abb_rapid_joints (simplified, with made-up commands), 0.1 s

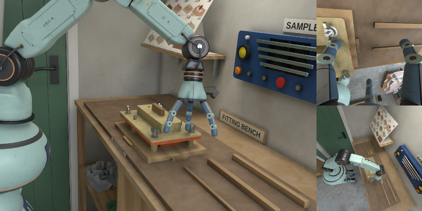R joints 25 35 85 -15 55 101, 472 -299 131, -12 -23 -97, -45 -85 26, 142, tips 0 -78 148, 71 41 147, -71 41 147. Torso joints 291. Base. Camera -24 -1071 475, 42 86 -29, 90 -43 6
MoveAbsJ [25.4,34.7,85.2,-14.6,55.4,101.0], v10, fine, tool0;
g_MoveTo 142.1;
Set_thumb [0.0,-77.9,148.1];
Set_index [71.4,40.8,146.7];
Set_middle [-71.3,41.2,146.5];
Set_torso [291.4];
Set_base [0.0,0.0,0.0];

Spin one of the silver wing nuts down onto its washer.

MoveAbsJ [25.3,34.5,85.6,-14.6,55.4,100.7], v30, fine, tool0;
Set_thumb [0.0,-80.0,147.4];
Set_index [71.3,40.7,146.8];
Set_middle [-70.5,40.5,146.6];
Set_base [0.0,-0.1,0.0];
